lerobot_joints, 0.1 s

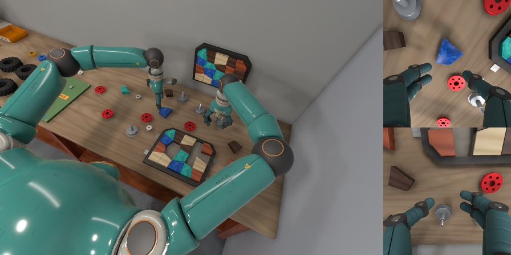R joints 117 65 -95 84 108 -81 -51, 564 -234 964, 1 1 -100, -3 100 1, 45, tips 0 -31 145, 12 31 147, -12 31 146. L joints 115 40 -83 74 -78 87 -92, 562 54 966, 1 -1 -100, -86 -51 0, 54, tips 0 36 146, 12 -35 146, -12 -36 147. Torso joints 435. Base. Camera 57 -291 1610, 55 18 -81, 41 -91 7
{"right_j1.pos": 116.6, "right_j2.pos": 64.5, "right_j3.pos": -94.7, "right_j4.pos": 83.7, "right_j5.pos": 107.9, "right_j6.pos": -80.7, "right_j7.pos": -50.9, "right_grip.pos": 35, "right_thumb_x.pos": 0.0, "right_thumb_y.pos": -31.2, "right_thumb_z.pos": 145.2, "right_index_x.pos": 11.5, "right_index_y.pos": 30.7, "right_index_z.pos": 146.6, "right_middle_x.pos": -11.5, "right_middle_y.pos": 30.5, "right_middle_z.pos": 146.2, "left_j1.pos": 115.4, "left_j2.pos": 40.5, "left_j3.pos": -83.3, "left_j4.pos": 74.1, "left_j5.pos": -77.6, "left_j6.pos": 86.6, "left_j7.pos": -91.9, "left_grip.pos": 43, "left_thumb_x.pos": 0.0, "left_thumb_y.pos": 36.0, "left_thumb_z.pos": 145.6, "left_index_x.pos": 11.5, "left_index_y.pos": -34.8, "left_index_z.pos": 146.4, "left_middle_x.pos": -11.5, "left_middle_y.pos": -35.5, "left_middle_z.pos": 146.9, "t1.pos": 435.4, "forward.pos": 0.0, "left.pos": 0.0, "turn_left.pos": 0.0}

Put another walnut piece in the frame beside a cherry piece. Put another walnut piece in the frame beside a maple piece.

{"right_j1.pos": 116.8, "right_j2.pos": 64.7, "right_j3.pos": -94.7, "right_j4.pos": 84.0, "right_j5.pos": 107.9, "right_j6.pos": -80.8, "right_j7.pos": -50.6, "right_grip.pos": 35, "right_thumb_x.pos": 0.0, "right_thumb_y.pos": -30.8, "right_thumb_z.pos": 145.3, "right_index_x.pos": 11.5, "right_index_y.pos": 30.5, "right_index_z.pos": 146.9, "right_middle_x.pos": -11.5, "right_middle_y.pos": 30.9, "right_middle_z.pos": 146.3, "left_j1.pos": 115.5, "left_j2.pos": 40.7, "left_j3.pos": -83.3, "left_j4.pos": 74.5, "left_j5.pos": -77.5, "left_j6.pos": 86.7, "left_j7.pos": -91.7, "left_grip.pos": 43, "left_thumb_x.pos": 0.0, "left_thumb_y.pos": 35.9, "left_thumb_z.pos": 145.6, "left_index_x.pos": 11.5, "left_index_y.pos": -35.1, "left_index_z.pos": 146.5, "left_middle_x.pos": -11.5, "left_middle_y.pos": -35.3, "left_middle_z.pos": 146.9, "t1.pos": 435.3, "forward.pos": 43.7, "left.pos": -21.2, "turn_left.pos": -0.1}
